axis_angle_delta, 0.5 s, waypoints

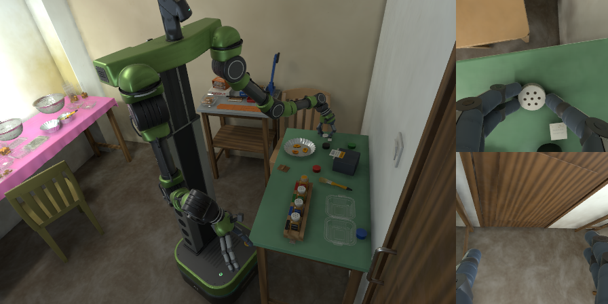R 524 -299 241, 69 -13 -72, 27 -87 41, 126, tips 0 -75 146, 12 74 147, -12 74 147. L 327 771 17, -1 0 -100, 99 12 -1, 30, tips 0 25 146, 12 -22 147, -12 -22 147. Base. Camera 919 -687 1091, -57 56 -61, 76 64 -11

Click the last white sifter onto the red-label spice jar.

right position: 0.0 0.0 0.0; index: 0.0 0.0 0.0; middle: 0.0 0.0 0.0
left position: 0.1 -1.1 2.6; rotation: -0.13 0.13 -0.98 1.3; gripper: 2.7; thumb: 0.0 -0.2 -0.1; index: 0.0 0.1 -0.1; middle: 0.0 0.1 -0.1
base: 0.0 0.0 0.0
